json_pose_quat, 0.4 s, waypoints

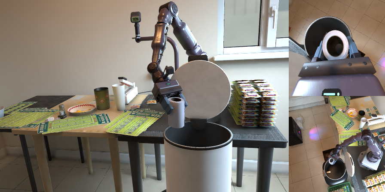R 359 254 200, 4 74 -67, 100 -5 0, 52. Camera 848 859 460, -49 -83 -26, -85 53 -7
{"arm": {"position": [0.359, 0.254, 0.200], "rotation": [0.280, -0.662, -0.630, -0.295], "gripper": 0.052}}

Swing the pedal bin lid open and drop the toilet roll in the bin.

{"arm": {"position": [0.349, 0.285, 0.151], "rotation": [0.298, -0.622, -0.669, -0.277], "gripper": 0.043}}
